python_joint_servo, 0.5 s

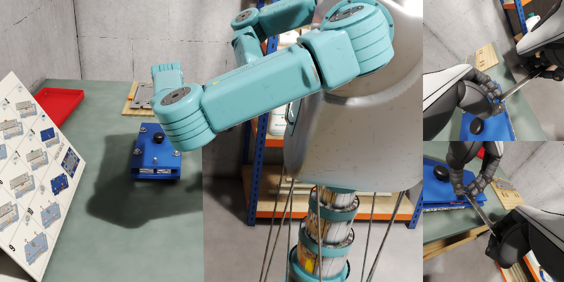R joints 69 16 -107 120 39 -115 149, 332 -91 75, 0 -1 -100, 74 -67 0, 0, tips 17 40 106, 19 50 107, 6 45 63. L joints 65 23 -83 92 73 -46 4, 430 -37 101, -17 -13 -98, -45 89 -4, 15, tips 15 -31 125, 24 -61 126, 6 -62 126. Torso joints 375. Base. Camera 103 955 635, 21 -85 -49, -96 -27 5
right.servo_j([1.212, 0.283, -1.871, 2.092, 0.676, -2.011, 2.595])
right.gripper.move(0.000)
right.move_thumb(0.017, 0.040, 0.106)
right.move_index(0.019, 0.050, 0.107)
right.move_middle(0.006, 0.045, 0.063)
left.servo_j([1.142, 0.403, -1.451, 1.598, 1.267, -0.804, 0.078])
left.gripper.move(0.015)
left.move_thumb(0.015, -0.031, 0.125)
left.move_index(0.024, -0.061, 0.126)
left.move_middle(0.006, -0.062, 0.126)
torso.move(0.375)
base.move(0.000, 0.000, 0.000)

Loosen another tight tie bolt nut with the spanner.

right.servo_j([1.212, 0.280, -1.869, 2.089, 0.678, -2.014, 2.595])
right.move_thumb(0.018, 0.048, 0.102)
right.move_index(0.020, 0.044, 0.104)
right.move_middle(0.006, 0.045, 0.062)
left.servo_j([1.141, 0.406, -1.451, 1.601, 1.268, -0.802, 0.076])
left.gripper.move(0.013)
left.move_thumb(0.015, -0.033, 0.124)
left.move_index(0.024, -0.061, 0.125)
left.move_middle(0.006, -0.061, 0.125)
base.move(-0.001, 0.030, -0.056)
